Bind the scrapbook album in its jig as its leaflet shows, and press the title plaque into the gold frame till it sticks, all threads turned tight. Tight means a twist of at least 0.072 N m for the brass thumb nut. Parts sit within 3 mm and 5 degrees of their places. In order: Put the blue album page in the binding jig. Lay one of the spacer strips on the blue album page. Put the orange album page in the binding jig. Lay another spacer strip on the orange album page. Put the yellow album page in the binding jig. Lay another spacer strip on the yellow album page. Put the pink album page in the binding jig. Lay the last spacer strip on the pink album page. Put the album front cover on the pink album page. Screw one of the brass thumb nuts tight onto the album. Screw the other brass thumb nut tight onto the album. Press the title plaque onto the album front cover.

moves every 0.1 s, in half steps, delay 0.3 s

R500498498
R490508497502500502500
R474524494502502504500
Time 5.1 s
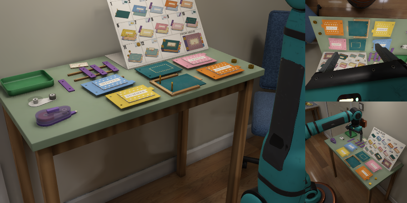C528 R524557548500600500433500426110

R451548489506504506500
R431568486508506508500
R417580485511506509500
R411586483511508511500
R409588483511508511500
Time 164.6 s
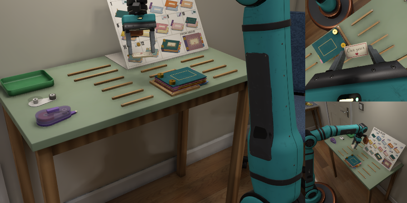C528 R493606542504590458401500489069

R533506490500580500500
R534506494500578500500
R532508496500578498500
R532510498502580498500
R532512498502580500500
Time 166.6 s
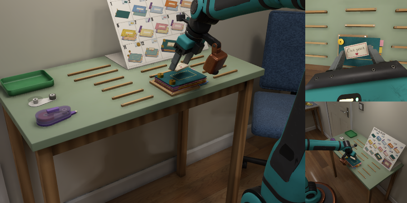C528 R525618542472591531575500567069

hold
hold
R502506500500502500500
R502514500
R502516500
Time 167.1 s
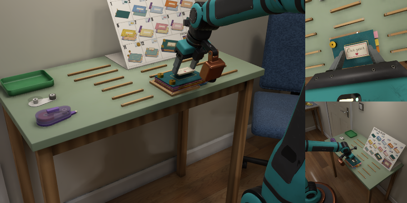C528 R527621542477591535584500555069

R502514500
hold
hold
hold
R502498498498500500510
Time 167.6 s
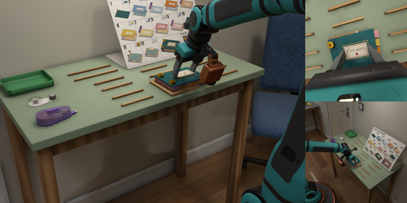C528 R528624542477591536584500554069

R502498498500500500509
R500498498500500500500
R500498498
hold
R502490500
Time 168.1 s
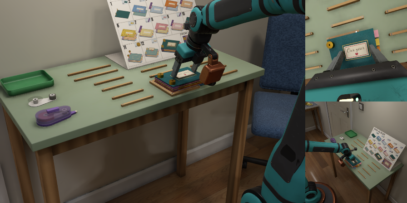C528 R528624542477591535584500554078

R500482500
R496482504
R492488508
R494494508
hold
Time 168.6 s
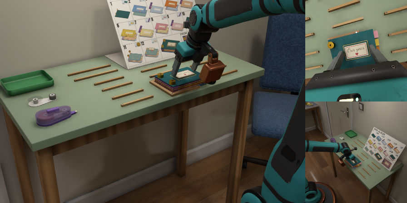C528 R527622542477591535584500554078

R500496500502500502500
R500496498502500502460
R500498498502500500460
R502498498500500500460
hold
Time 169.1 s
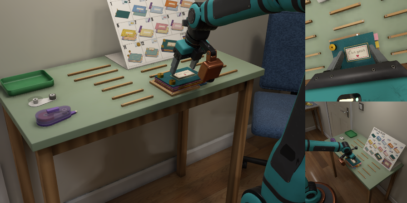C528 R527622544477590536584500554070

hold
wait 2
R500504500
R500510498
R500512498
R502510498
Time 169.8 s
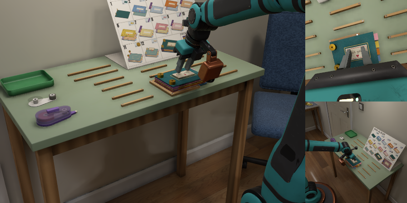C528 R527622544477590536584500554030

R502506500
R502508500
hold
hold
R502488498
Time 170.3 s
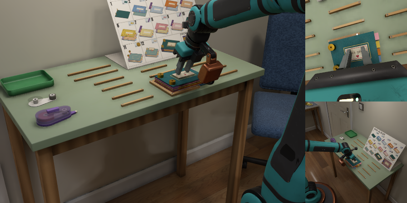C528 R527623544476590536584500554030

R502464498
R504432494
R507410488500500500540
R513400477500500500540
R518398469500500500540
R518412467500500500521
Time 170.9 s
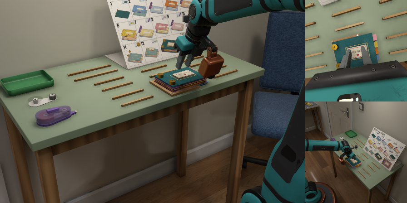C528 R527614543477590536584500554038

R514436473
R509464483
hold
R502494498
hold
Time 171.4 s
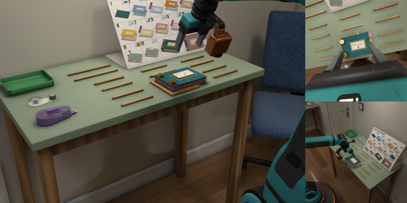C528 R530597537477590536584500554080

hold
hold
hold
hold
hold
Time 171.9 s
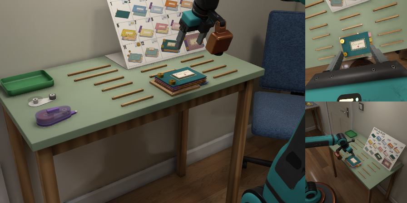C528 R530597537477590536584500554080

hold
hold
hold
hold
hold
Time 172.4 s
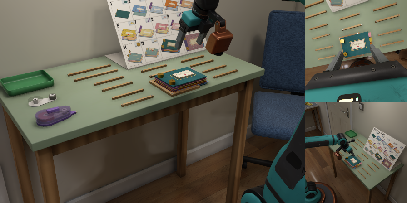C528 R530597537477590536584500554080

done
